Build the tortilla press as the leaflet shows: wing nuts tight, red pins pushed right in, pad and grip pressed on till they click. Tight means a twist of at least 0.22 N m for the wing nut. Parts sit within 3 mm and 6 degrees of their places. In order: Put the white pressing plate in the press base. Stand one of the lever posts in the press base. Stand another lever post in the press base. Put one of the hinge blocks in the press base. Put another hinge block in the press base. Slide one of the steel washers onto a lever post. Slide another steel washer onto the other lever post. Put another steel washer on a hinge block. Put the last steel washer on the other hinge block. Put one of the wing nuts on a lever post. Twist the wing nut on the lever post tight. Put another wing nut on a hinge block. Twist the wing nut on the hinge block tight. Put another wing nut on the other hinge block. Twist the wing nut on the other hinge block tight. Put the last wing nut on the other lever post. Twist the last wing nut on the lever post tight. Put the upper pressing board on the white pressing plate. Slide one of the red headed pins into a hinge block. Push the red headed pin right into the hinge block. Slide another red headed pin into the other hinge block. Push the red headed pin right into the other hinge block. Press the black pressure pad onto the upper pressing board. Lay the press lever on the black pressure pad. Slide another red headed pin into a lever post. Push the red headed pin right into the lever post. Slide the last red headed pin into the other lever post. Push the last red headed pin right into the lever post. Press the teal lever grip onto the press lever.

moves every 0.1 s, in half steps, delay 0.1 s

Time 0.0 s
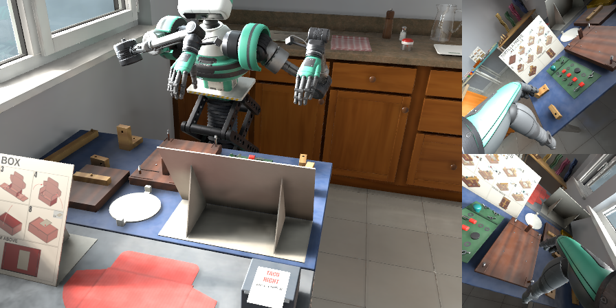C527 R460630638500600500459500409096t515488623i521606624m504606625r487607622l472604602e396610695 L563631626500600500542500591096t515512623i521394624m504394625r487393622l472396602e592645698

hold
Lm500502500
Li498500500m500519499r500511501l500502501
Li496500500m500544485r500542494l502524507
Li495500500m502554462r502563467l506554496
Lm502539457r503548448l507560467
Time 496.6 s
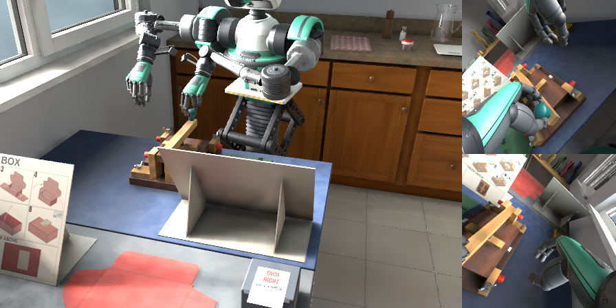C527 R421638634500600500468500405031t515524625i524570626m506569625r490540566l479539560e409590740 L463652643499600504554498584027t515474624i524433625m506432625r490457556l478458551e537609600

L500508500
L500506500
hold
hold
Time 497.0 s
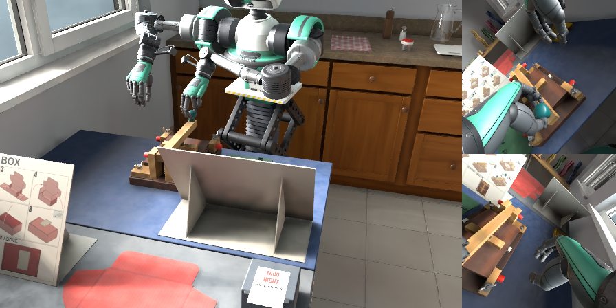C527 R421638634500600500468500405031t515524625i524570626m506569625r490540566l479539560e409590740 L463653643498600504554498584027t515474624i524433625m506432625r490457556l478458551e537609600

Lt501487496i499506498m500506498
Lt500499500i500500501m500501500
Lt500501500i500499500m500499500
Lt500501500i500498500m500498500
Lt500501500i500498500m500498500
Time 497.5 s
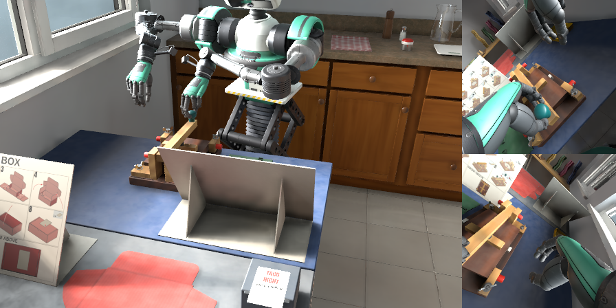C527 R421638634500600500468500405031t515524625i524570626m506569625r490540566l479539560e409590740 L463653643498600504554498584031t515477625i524432626m506431625r490457556l478458551e537609600

Lt500502500i500497500m500497500
Lt500508500i500492500m500492500r500502504l500500502
Lt500507500m500494500l500501503
Lt501504500i499496500r500502507l501502506
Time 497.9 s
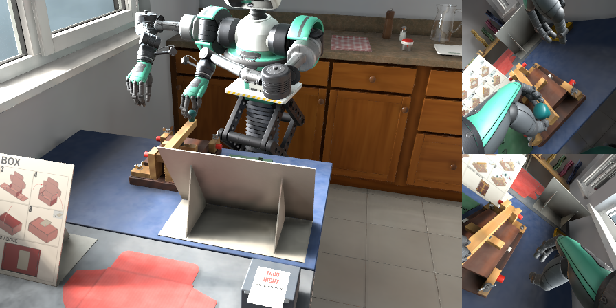C527 R421638634500600500468500405031t515524625i524570626m506569625r490540566l479539560e409590740 L463654643499600504554498584042t514482625i524425626m506425625r490458558l478459552e537609600

hold
L503488497t500499500r500500503l500500503e502486494
L509466493r500500502l500500502e506462487
L521446477500502500500r500500502e524434474
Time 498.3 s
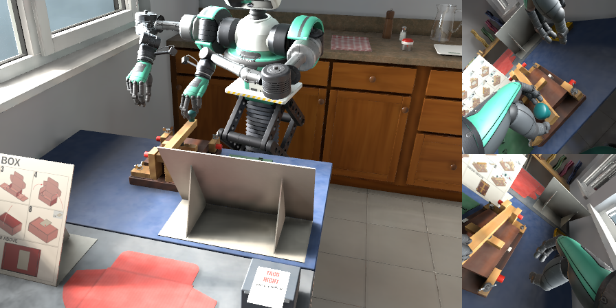C527 R421638634500600500468500405031t515524625i524570626m506569625r490540566l479539560e409590740 L463652642499600504554498584045t515484625i523423626m506423625r490459564l479460558e537606599

L540436457500506500500e555426462
L560438438500508500500r500500501l500500501e587446456
L572448426498510499500e609468460
L576458421498510499500e624482467
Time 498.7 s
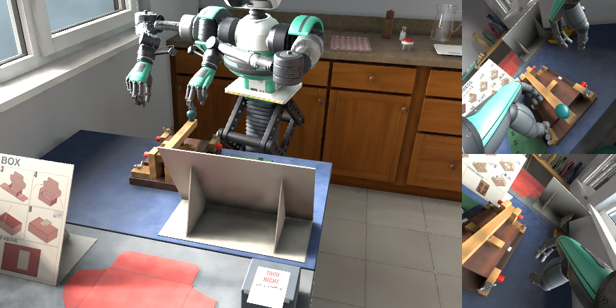C527 R421638634500600500468500405031t515524625i524570626m506569625r490540566l479539560e409590740 L473640632498600503558498582045t515483625i523423626m506423625r490459565l479461559e554594591

L576462421499510497500e631486478
L576464421499510497500e634488491
L576464421498510499500e631500505
L576466421498510499500
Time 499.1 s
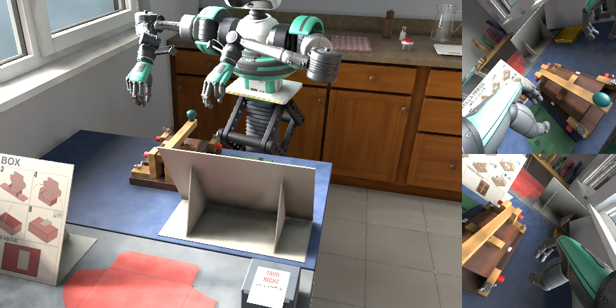C527 R421638634500600500468500405031t515524625i524570626m506569625r490540566l479539560e409590740 L489632615499600502564499577045t515483625i523423626m506423625r490459566l478461559e583592589

L574470422499510497500
L563478433498508499500
L547496451500506500500
L529508470
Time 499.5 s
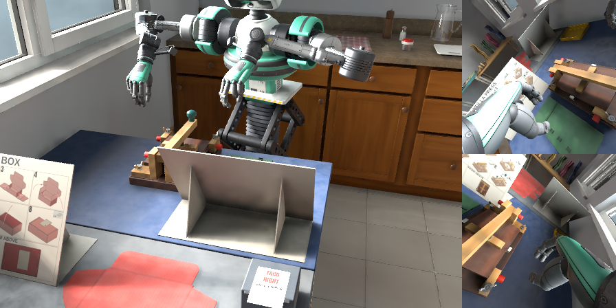C527 R421638634500600500468500405031t515524625i524570626m506569625r490540566l479539560e409590740 L503626599499600500569500572045t515483625i523423626m506423625r490459566l478461559e605593595

L513510486
L504508495
hold
hold
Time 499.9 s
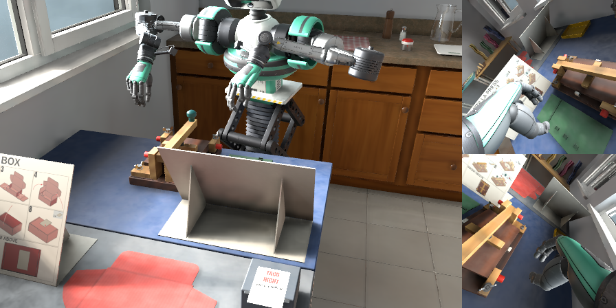C527 R421638634500600500468500405031t515524625i524570626m506569625r490540566l479539560e409590740 L506628596499600501570500572045t515483625i523423626m506423625r490459566l478460559e608593596

hold
R505516485498506495500
R510536470497512490500
R513552458496516488500
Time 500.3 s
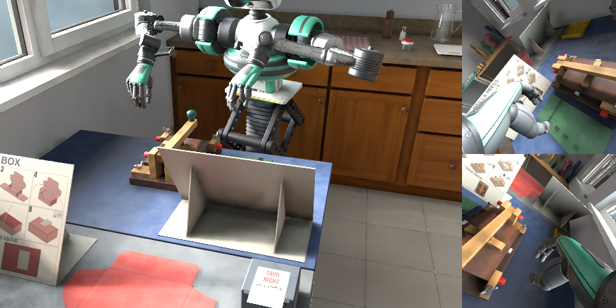C527 R422642630503600499464500407031t515524625i524570626m506569625r490540566l479539560e408591737 L506628596499600501570500572045t515483625i523423626m506423625r490459566l478460559e607593596

R513558450494518487500 L498500499500502500500
R516562446492520487500
R518564447492520487500 L500498500500500500500
R516568453491520489500
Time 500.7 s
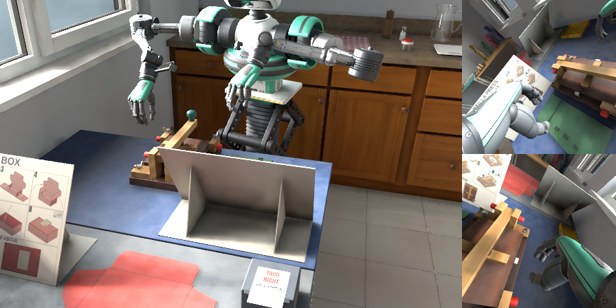C527 R426655619513599493451500413031t515524625i524570626m506569625r490540566l479539560e406593725 L506628596499600501570500571045t515483625i523423626m506423625r490459566l478460559e607593596

R512568460491516490500
R509562475494510494500e500520468
R503550491e501512479
R501532498
